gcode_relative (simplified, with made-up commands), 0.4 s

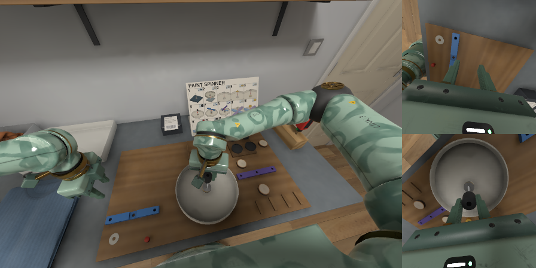R 332 -82 156, 0 0 -100, 34 94 0, 30. L 356 263 169, 0 -1 -100, 100 -1 0, 42. Base. Head -12 47. Camera 127 -16 604, 67 -14 -73, -20 -98 0

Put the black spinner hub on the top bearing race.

T1 G91 G1 X0.8 Y0.2 Z-24.3 A0.0 B0.0 C0.0 S18.3
